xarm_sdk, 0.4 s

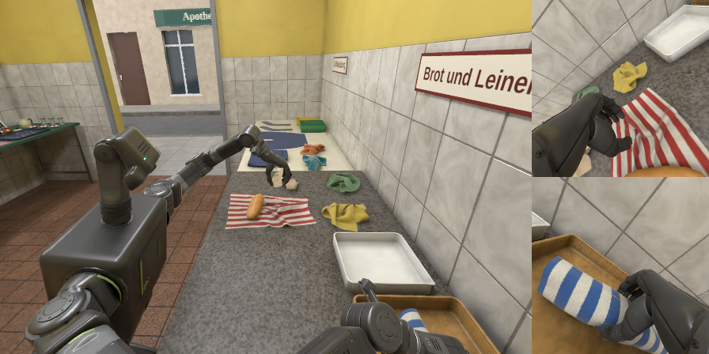R 741 -268 55, 31 -3 -95, 95 -9 31, 60, tips 16 -4 124, 21 71 125, 4 72 125, -13 71 122, -28 68 109. L 481 419 143, 0 0 -100, -100 -1 0, 35, tips 15 -22 124, 21 -72 125, 4 -72 125, -12 -72 122, -27 -75 109. Base. Camera 415 -549 604, 2 91 -41, 100 -3 -3
right.set_servo_cartesian([740.6, -267.9, 54.6, 162.0, 0.1, 84.8])
right.set_gripper_position(534)
right.move_thumb(16.0, -3.6, 124.0)
right.move_index(20.8, 71.5, 125.4)
right.move_middle(3.7, 72.1, 125.2)
right.move_ring(-12.9, 70.7, 121.9)
right.move_little(-27.7, 67.9, 109.3)
left.set_servo_cartesian([481.3, 418.5, 142.6, 179.9, 0.3, -89.7])
left.set_gripper_position(312)
left.move_thumb(15.3, -21.6, 124.4)
left.move_index(21.1, -71.5, 124.9)
left.move_middle(3.7, -72.2, 124.9)
left.move_ring(-12.5, -72.0, 121.9)
left.move_little(-27.4, -74.8, 109.0)
base.move(0.0, 0.0, 0.0)

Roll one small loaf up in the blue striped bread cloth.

right.set_servo_cartesian([740.8, -268.3, 49.4, 162.0, 0.1, 84.8])
right.set_gripper_position(404)
right.move_thumb(15.8, 8.2, 125.8)
right.move_index(20.5, 64.2, 124.9)
right.move_middle(3.8, 70.8, 124.9)
right.move_ring(-12.7, 68.2, 121.2)
left.set_servo_cartesian([481.0, 418.5, 142.7, 179.9, 0.2, -89.7])
left.set_gripper_position(314)
left.move_thumb(15.3, -21.0, 124.4)
left.move_index(21.1, -71.6, 124.9)
left.move_middle(3.7, -72.3, 124.9)
left.move_ring(-12.5, -72.1, 121.9)
left.move_little(-27.3, -74.9, 108.9)
base.move(0.1, 0.0, 0.0)
